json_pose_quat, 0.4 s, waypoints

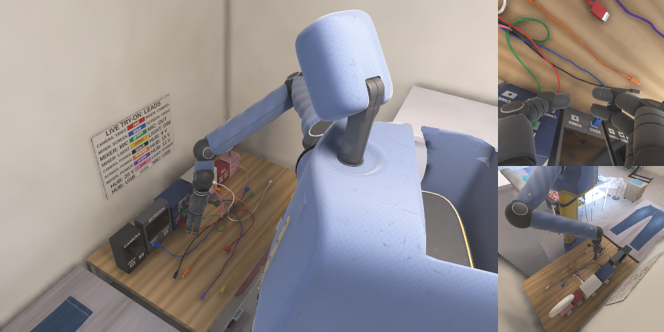R 558 -434 104, 17 10 -98, -21 98 6, 31, tips 0 -28 158, 15 26 160, -15 26 160. Base. Camera 96 514 1234, 19 -76 -61, -96 -28 4
{"arm": {"position": [0.558, -0.434, 0.104], "rotation": [0.088, -0.102, 0.990, 0.040], "gripper": 0.031, "thumb": [0.000, -0.028, 0.158], "index": [0.015, 0.026, 0.160], "middle": [-0.015, 0.026, 0.160]}, "base": [0.000, 0.000, 0.000]}

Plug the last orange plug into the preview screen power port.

{"arm": {"position": [0.544, -0.369, 0.111], "rotation": [0.054, -0.322, 0.945, 0.036], "gripper": 0.032, "thumb": [0.000, -0.027, 0.158]}}
